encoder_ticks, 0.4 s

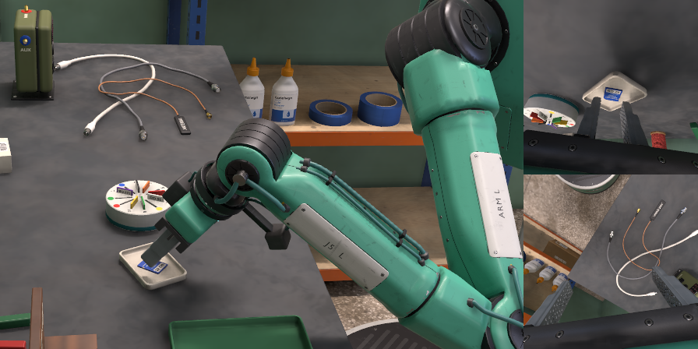R joints 106 3 -74 72 -79 110 -106, 573 75 1106, 0 0 -100, 0 100 0, 110. L joints -43 29 73 132 71 -88 -10, 257 603 834, 57 7 -82, -14 99 -1, 28. Torso joints 509. Camera -323 1339 1462, 45 -75 -48, -83 -55 9
3254,2084,1204,2873,1149,3302,837,110,1562,2383,2874,3554,2851,1046,1938,28,509

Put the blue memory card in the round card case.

3254,2084,1204,2872,1149,3302,836,110,1563,2368,2853,3548,2833,1065,1924,28,509
